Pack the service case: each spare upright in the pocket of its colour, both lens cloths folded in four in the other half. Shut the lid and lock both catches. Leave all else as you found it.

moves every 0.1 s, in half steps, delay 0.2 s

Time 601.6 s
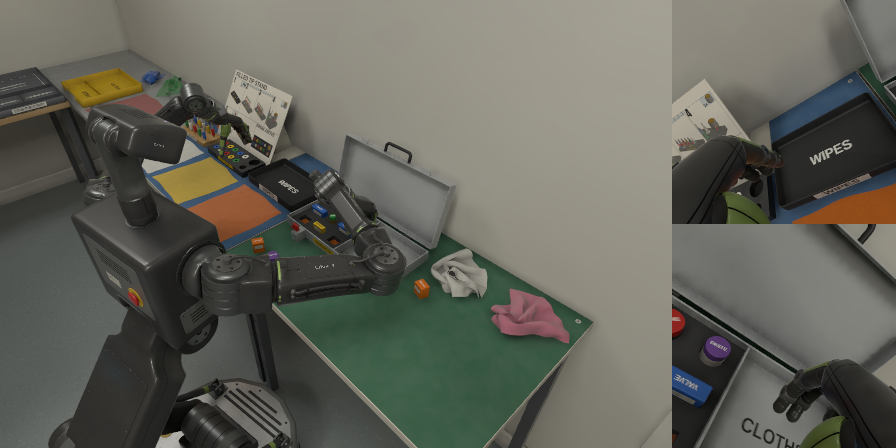C538 R516701504500600500582500557045t515517625i524576625m506577625r490540566l479539559e524662417 L418670573500600499438499421096t515512623i521394624m504394625r487393622l472396602e339662543

R573498428500510500500
R573498428500510500500
R574498430500508500500
R574500430500508500500
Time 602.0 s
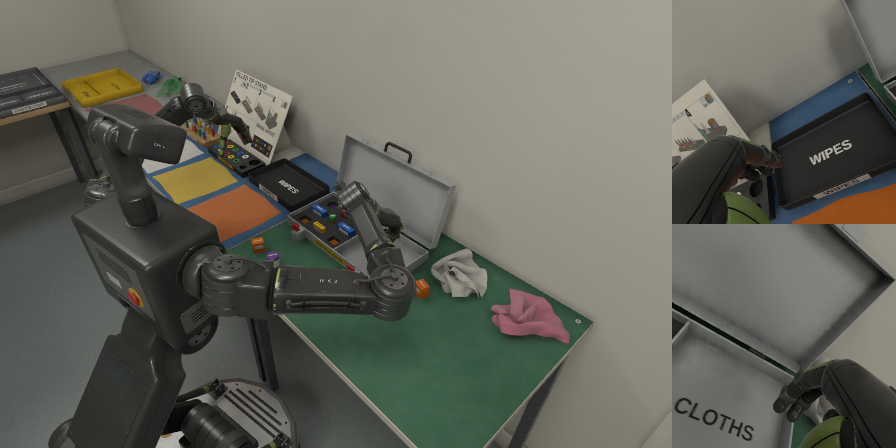C538 R530701490500600500585500552045t515517625i524576625m506577625r490540566l479539559e526661400 L418670573500600499438499421096t515512623i521394624m504394625r487393622l472396602e339662543

R571506433500508500500
R562514439500508500500
R547530452500508500500
R531544469499508498500
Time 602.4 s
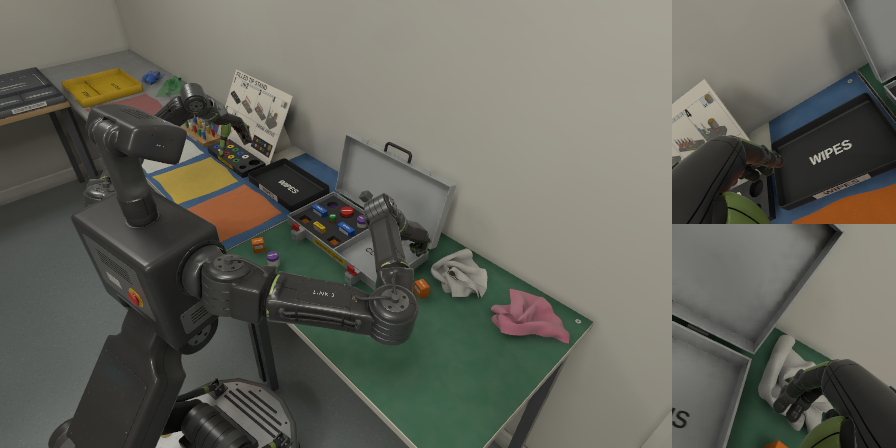C538 R548702474500600500589500546045t515517625i524576625m506577625r490540566l479539559e525659385 L418670573500600499438499421096t515512623i521394624m504394625r487393622l472396602e339662543

R519542480499506498500
R511532487
R504518493500502500500
hold
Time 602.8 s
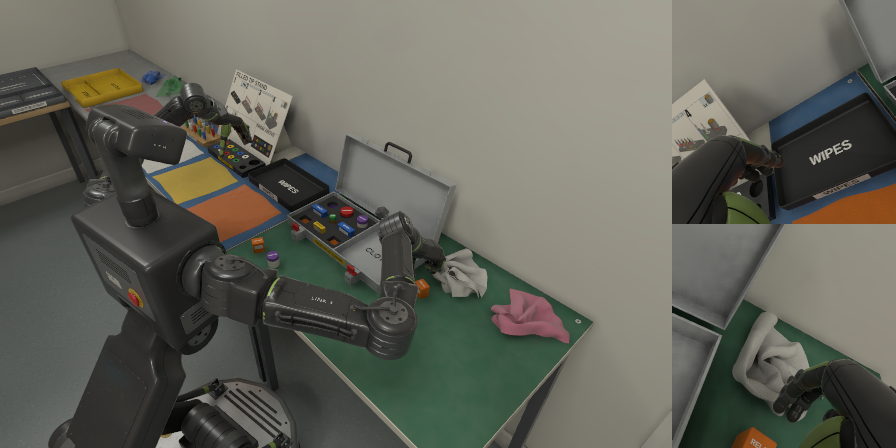C538 R557710467500600500591500541045t515517625i524576625m506577625r490540566l479539559e523660379 L418670573500600499438499421096t515512623i521394624m504394625r487393622l472396602e339662543

hold
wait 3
R498496501
hold
hold
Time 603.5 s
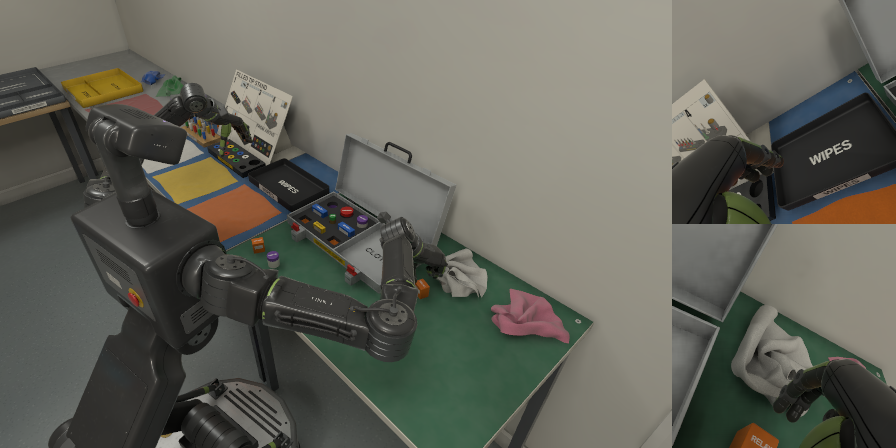C538 R557713466500600500591500541045t515517625i524576625m506577625r490540566l479539559e523661379 L418670573500600499438499421096t515512623i521394624m504394625r487393622l472396602e339662543

hold
R498504501
R496510501
R496518499
R498522499
R498524499
